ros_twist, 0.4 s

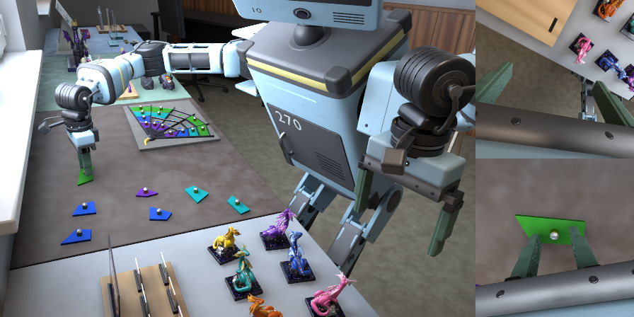R 565 -387 827, 0 1 -100, -5 -100 -1, 40. L 368 429 1050, 0 0 -100, 0 -100 0, 110. Base. Camera 834 655 1388, -55 -70 -46, -80 60 3

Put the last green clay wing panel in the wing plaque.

right_twist: {linear: {x: 0.001, y: 0.001, z: -0.005}, angular: {x: 0.00, y: 0.00, z: 0.00}}
right_gripper: {position: 0.008}
left_twist: {linear: {x: 0.000, y: 0.000, z: 0.000}, angular: {x: 0.00, y: 0.00, z: 0.00}}
left_gripper: {position: 0.110}
cmd_vel: {linear: {x: 0.000, y: 0.000}, angular: {z: 0.000}}
